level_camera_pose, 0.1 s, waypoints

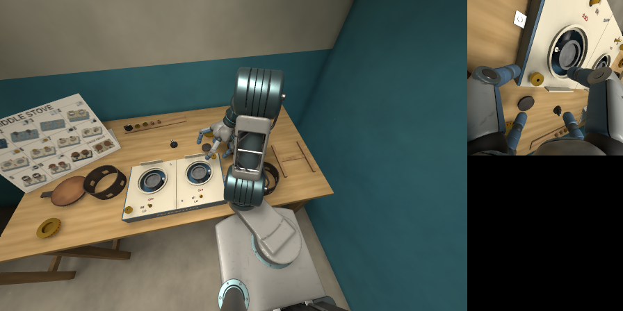R -103 600 461, -52 84 -17, -84 -47 27, 115, tips 0 -70 157, 64 0 157, 0 64 158, -65 0 158. Base. Head -11 55. Camera 706, 0 82 57, 100 0 0
R474650365448584483416453527115t500500500i500500500m500500500r500500500 B500500500 E500500

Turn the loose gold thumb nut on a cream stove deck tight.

R474650366458590487410460517110t500505500 E497500
